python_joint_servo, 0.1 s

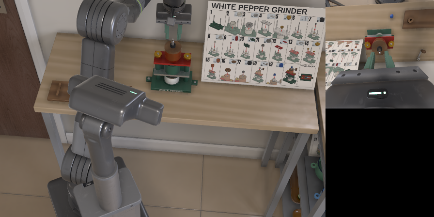R joints 44 32 70 0 77 -18, 397 -420 242, 2 -1 -100, 45 89 0, 28. Torso joints 467. Base. Camera -630 86 1372, 54 -25 -80, -41 -91 1
arm.servo_j([0.775, 0.560, 1.214, 0.005, 1.345, -0.311])
arm.gripper.move(0.028)
torso.move(0.467)
base.move(0.000, 0.000, 0.000)

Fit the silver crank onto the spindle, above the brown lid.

arm.servo_j([0.755, 0.540, 1.177, 0.020, 1.380, -0.349])
